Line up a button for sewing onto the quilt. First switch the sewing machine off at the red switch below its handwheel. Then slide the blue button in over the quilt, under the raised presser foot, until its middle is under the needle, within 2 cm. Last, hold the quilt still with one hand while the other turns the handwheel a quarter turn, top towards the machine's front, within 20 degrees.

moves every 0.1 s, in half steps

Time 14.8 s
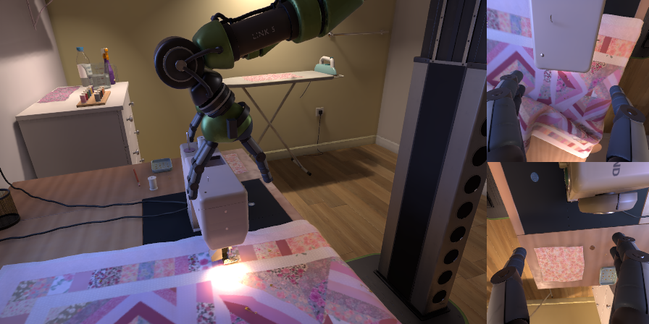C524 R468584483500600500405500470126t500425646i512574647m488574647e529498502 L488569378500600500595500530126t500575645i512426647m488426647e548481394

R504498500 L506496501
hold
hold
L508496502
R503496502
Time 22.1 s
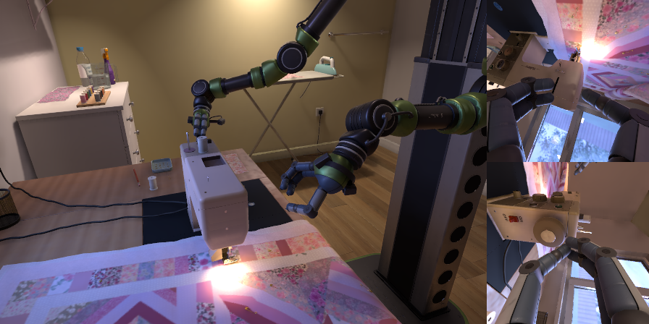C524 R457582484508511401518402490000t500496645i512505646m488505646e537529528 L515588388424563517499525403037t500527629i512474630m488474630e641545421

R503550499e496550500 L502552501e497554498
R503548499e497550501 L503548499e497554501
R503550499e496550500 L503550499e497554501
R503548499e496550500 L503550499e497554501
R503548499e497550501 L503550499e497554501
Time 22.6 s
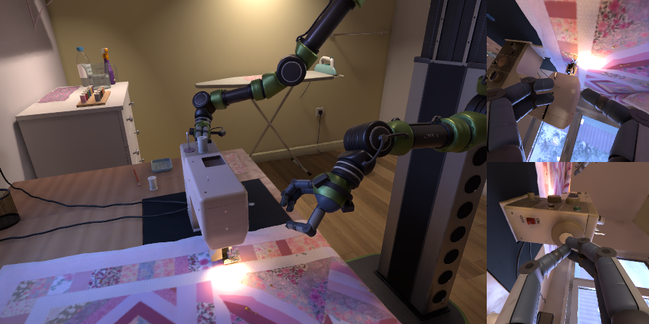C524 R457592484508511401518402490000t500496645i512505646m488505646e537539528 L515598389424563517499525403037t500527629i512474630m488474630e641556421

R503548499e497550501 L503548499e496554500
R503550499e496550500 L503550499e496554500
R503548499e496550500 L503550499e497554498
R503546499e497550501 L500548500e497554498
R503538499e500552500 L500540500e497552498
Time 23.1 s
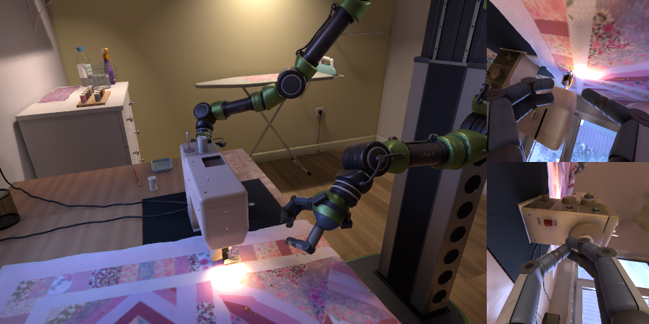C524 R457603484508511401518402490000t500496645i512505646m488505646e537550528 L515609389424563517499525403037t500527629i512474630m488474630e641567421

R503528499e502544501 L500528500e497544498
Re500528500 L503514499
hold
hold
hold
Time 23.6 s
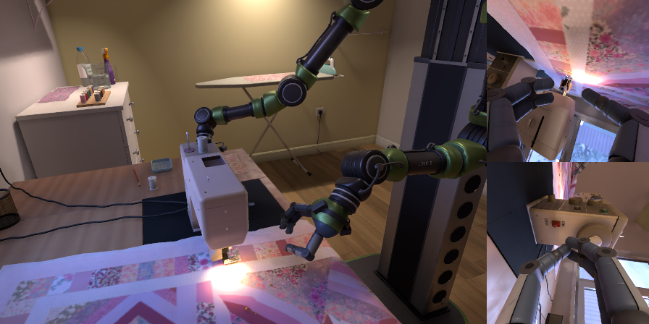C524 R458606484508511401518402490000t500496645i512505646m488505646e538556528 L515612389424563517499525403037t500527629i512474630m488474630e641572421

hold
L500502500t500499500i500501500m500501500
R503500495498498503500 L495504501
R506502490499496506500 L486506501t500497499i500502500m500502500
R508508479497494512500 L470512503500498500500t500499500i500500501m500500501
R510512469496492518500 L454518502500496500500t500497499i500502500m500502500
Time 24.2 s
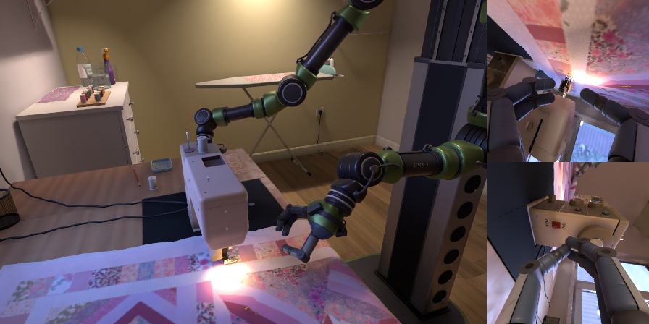C524 R458607482510510401522403492000t500496645i512505646m488505646e538556528 L512614389424563516500525403034t500525629i512475631m488475631e639572420

R515516456494490525500 L439524505500494500500t500497500i500503500m500503500
R517518449495488527500 L427528505500494500500t500498499i500502499m500502499
R518516448493488526500 L421530506499494502500t500499501i500502500m500502500
R518514450495490523500 L421532506499494502500t500498499i500502499m500502499
R515510460 L428530507499494502500t500501501i500500501m500500501
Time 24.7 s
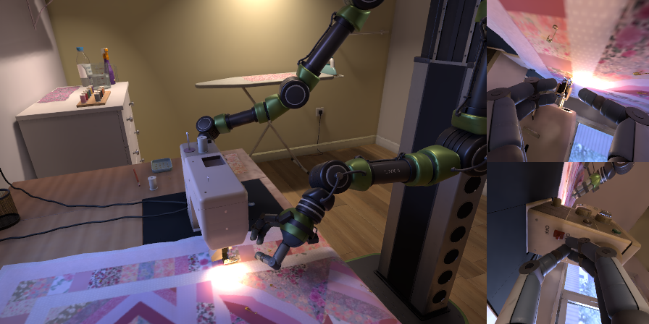C524 R461611472516509402539408498000t500496645i512505646m488505646e539557524 L497620390423562513504525403027t500522629i512478630m488478630e625573416

R513508468498498508500 L436526505500494500500t500500501i500501500m500501500
R508504479 L450518505
R507502488499500502500 L466512503500496500500
L483506501
R504498498
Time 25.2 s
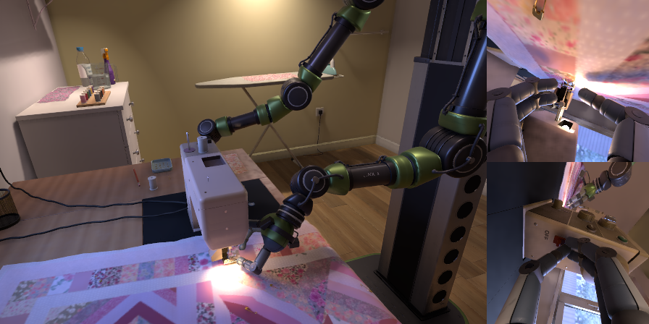C524 R462612469516508402542409499000t500496645i512505646m488505646e541558522 L488624390423562511507525403028t500523630i512478630m488478630e615573415

hold
hold
R502498497
R504498493
R503498490
R506498490
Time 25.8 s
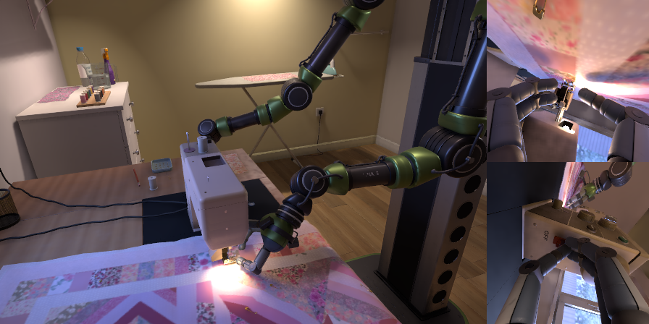C524 R462612468516509402542409499000t500496644i512505646m488505646e541558522 L488624391423562511507525403028t500523630i512478630m488478630e614573415

R502498501t500505498i500495498m500495498
Rt500509496i500492497m500492497
hold
Rt500508496i500494497m500494497
Rt500506497i500495498m500495498
R502498501
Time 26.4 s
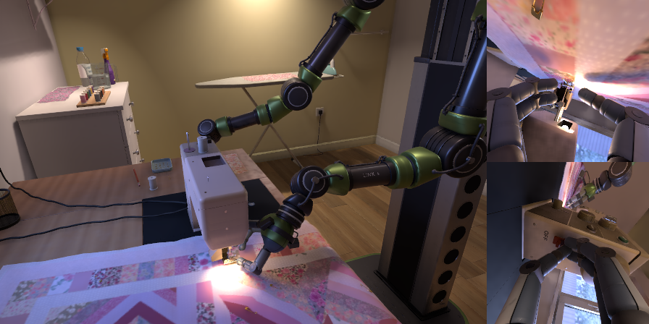C524 R462612468516508402541409499000t500497644i512504646m488504646e541558522 L488624390423562511507525403028t500523630i512478630m488478630e615573415

R503500499t500501500i500499500m500499500
R503504499t500499500i500501500m500501500
R503510499
R503514499
R503518499t500504498i500495498m500495498
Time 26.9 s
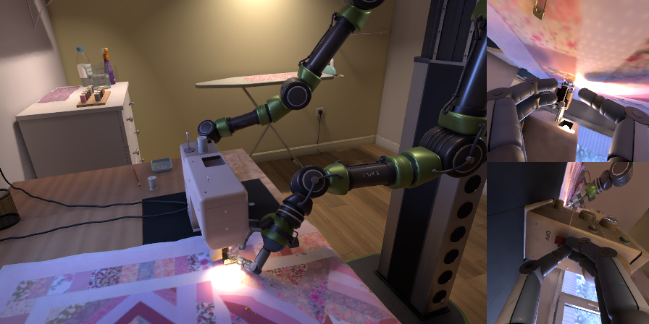C524 R462613468516508402542409499000t500498643i512506647m488506647e540558522 L488624391423562511507525403028t500523630i512478630m488478630e614573415

R505520499t500506497i500492497m500492497
R504518498
R503512499t500505498i500494498m500494498
Rt500506498i500493497m500493497
hold
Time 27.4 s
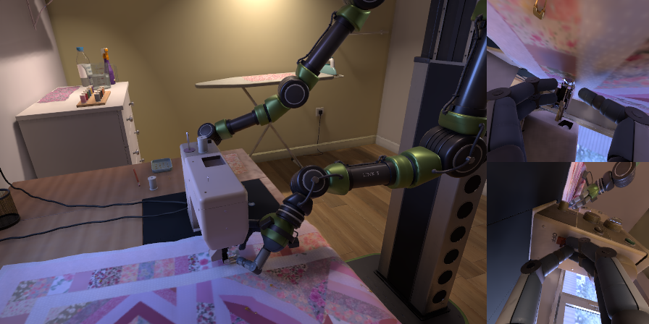C524 R462615468516508402542409499000t500501643i512506647m488505647e538556522 L488623391423562511507525403028t500523630i512478630m488478630e614573415

hold
Ri500491496m500492496
R505506499
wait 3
R505504503 L500500500
R502502508 L497502501
R498500522 L492506502
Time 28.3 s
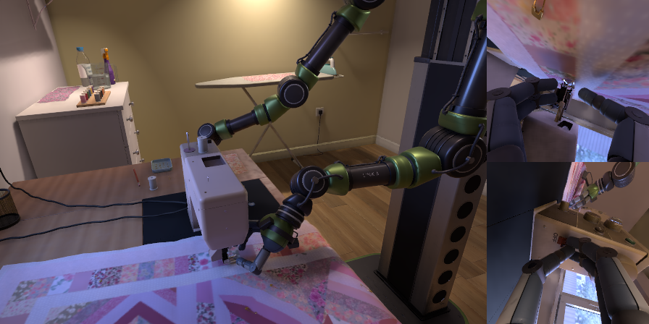C524 R462615468516508402542409499000t500502643i512507647m488506646e538556522 L488624390423562511507525403028t500523630i512478630m488478630e614573414

R493496538 L489510503
R487492553t500500499i500494498m500495498 L485514505
R485488556i500495498m500495498 L484514504
R488490547t500503498i500494498m500494498 L487512502
R494492534t500506497i500493497m500493497 L488510500
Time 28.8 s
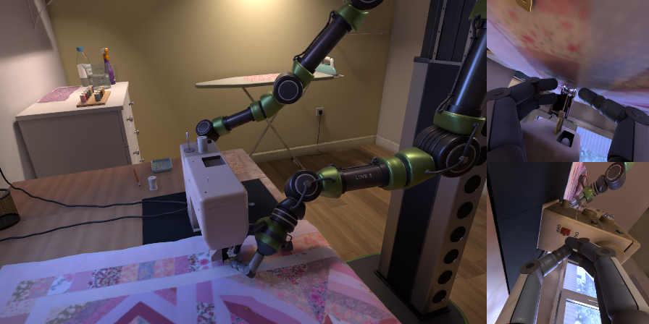C524 R459615478516508402541409499000t500498644i512504646m488504646e534553526 L484627391423563511507525403027t500523630i512478630m488478630e611572414

R497494517m500493497
Ri500494497m500494497 L496504500
R501498503t500501500i500498499m500498499 Lm500500501
Rt500499501i500499500m500499500 Lt500501500
Ri500500499m500499500
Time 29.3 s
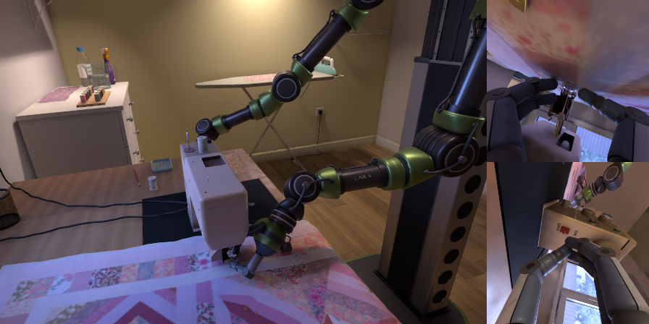C524 R459614480516508402542409499000t500498644i512505647m488505647e533552527 L484627391423562510507524403027t500522629i512478630m488478630e610572414

Rt500499500i500500499m500499499
Rt500499500m500499499
Lm500499502
Rt500500499i500498500 Lt500496500i500505500m500504501
Rt500500499
Rt500500501 Lt500496501
Rt500500501i500499499 Lt500496501i500505500m500504501
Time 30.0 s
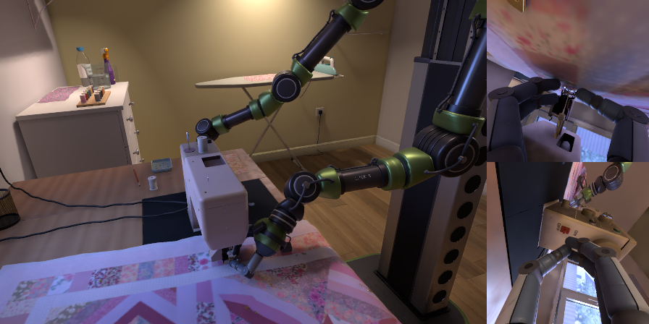C524 R459614480516508402542409499000t500497644i512505647m488505646e533552527 L484627391422562511506524403021t500520629i512482630m488480630e610572414

Lt500496500m500504501
Lt500501500m500504501
Li500501500m500504501
Lt500497499i500502499m500501500
Lt500492497i500505498m500503499
Lt500488494i500508496m500505498
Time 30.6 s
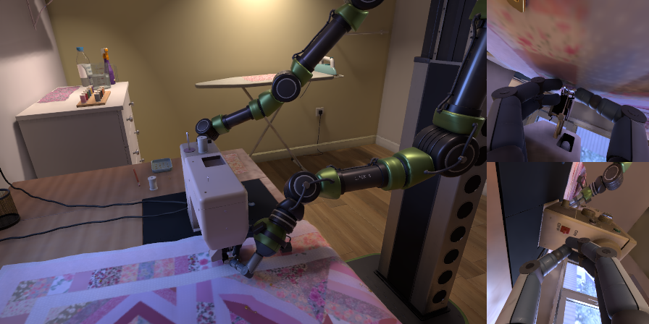C524 R459614480516508402542409499000t500497644i512505646m488505646e533552527 L484627391423562511506524403016t500517629i512484631m488483629e610572414

Lt500489494m500506498
Li500508496
hold
Li500509496
hold
L497498501
L497496501
L497494501
hold
L497492501
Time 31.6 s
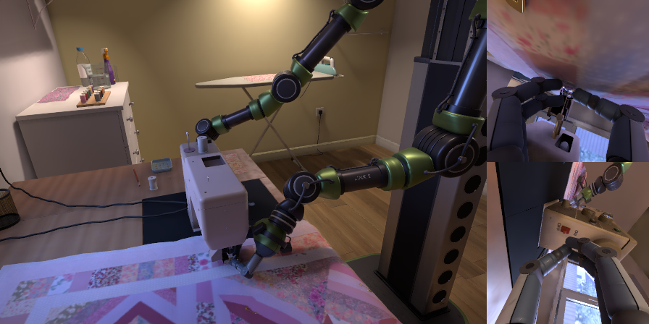C524 R459614480516508402541409499000t500497644i512505646m488505646e533552527 L484627391423563511507525403011t500515627i512484631m488489626e610572414

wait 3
Lt500493497i500509496m500500501
hold
Lt500494498i500509496m500500502
hold
hold
L496494502
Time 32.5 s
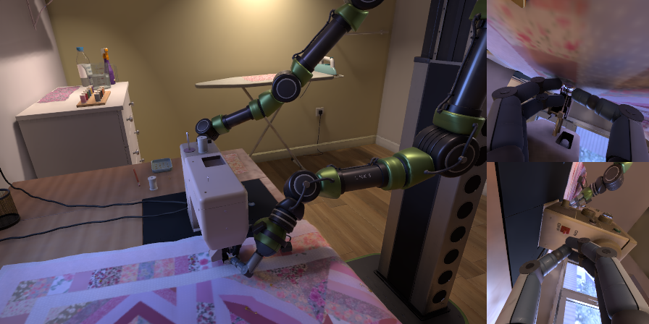C524 R459614480516508402542409499000t500497644i512505646m488505646e533552527 L484627391423563510507525403010t500514627i512484632m488489627e610572414

Lt500495498i500508496m500499501
L495492501
L495492501t500495499m500498502
Lt500496499
Li500507497
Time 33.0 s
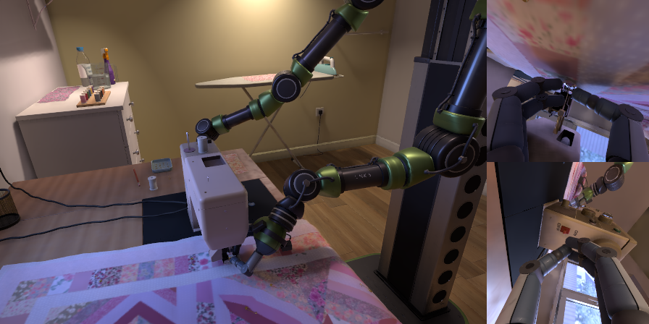C524 R459614480516508402542409499000t500497644i512505646m488505646e533552527 L484626391423563510507524403010t500514628i512484631m488489627e610572414

hold
L496496500m500498502
hold
Lt500497499i500505498
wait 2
L497496501t500498499i500503499m500499501
Lt500500499i500501500m500501500
Rt500499500 L499498502502500501500t500502500i500498500m500499500
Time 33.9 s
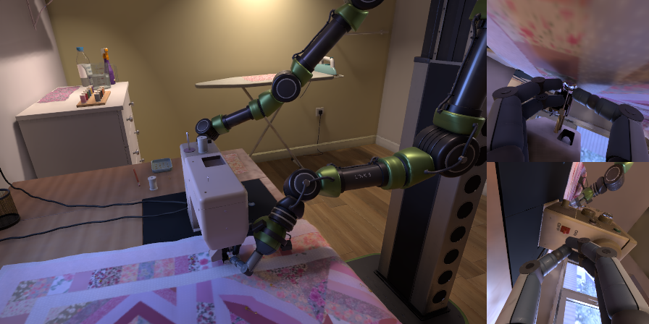C524 R459614480516508402541409499000t500497644i512505646m488505646e533552527 L484626391423563510507525403011t500515628i512485631m488489627e610572414

L499502502503500502500t500503500i500497500m500497500
L500506500507500504500t500503500i500496500m500496501
Ri500499500 L503508499509500505500m500496501
L503510499509500505500t500502500m500497501
L500510500507500504500m500497501
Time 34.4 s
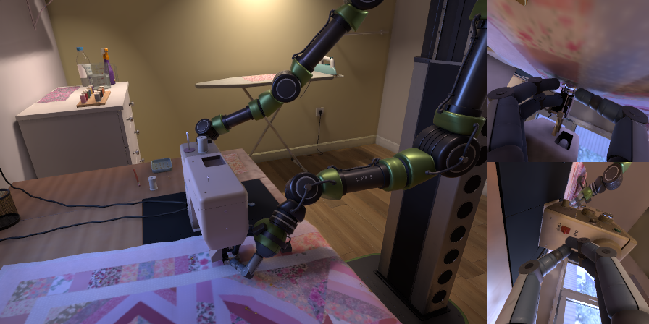C524 R459614480516508402541409499000t500497644i512505646m488505646e533552527 L483627391421560513506528404018t500518628i512481631m488486627e611572414

L500508500m500499501
L500506500t500501501
hold
hold
L502504497
L505504496
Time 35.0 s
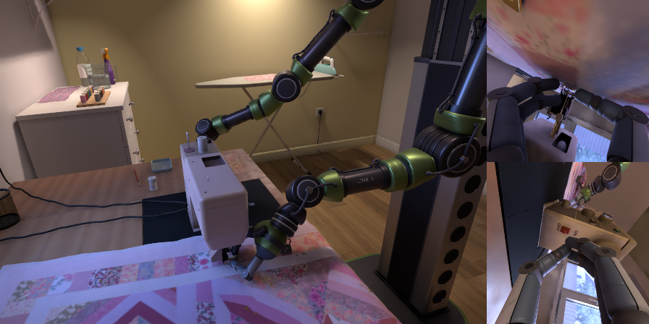C524 R459614480516508402542409499000t500497644i512505646m488505646e533552527 L483627391420559514506530405018t500518627i512481631m488484627e611572414

L505506496m500501501
L504508498t500502502m500501500
hold
L502508497
Lt500503502
hold
Li500501499
Rt500501500 Lt500504503
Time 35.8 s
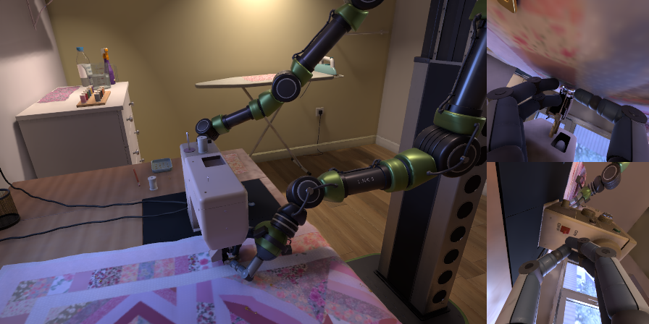C524 R459614480516508402542409499000t500497644i512505646m488505646e533552527 L484628391420559514506530405017t500517627i512480631m488485627e611572414

Ri500499499
Lt500505503i500501500
Lt500498503i500505500m500501504
Lt500497502
Rt500499500 L500506500t500502502i500505500
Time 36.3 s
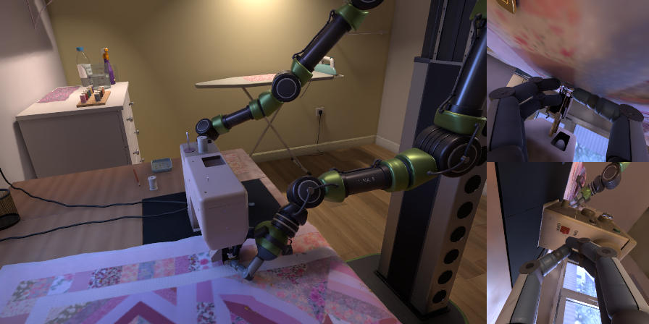C524 R459614480516508402542409499000t500497644i512505646m488505646e532552527 L484627391420559514506530405015t500515629i512482632m488485629e611572414

Lt500499499i500503498m500499501
Lt500495497i500507497m500503500
Rm500498500 Lt500490495i500509495m500505499
L498506499t500490495i500510495m500506499
hold
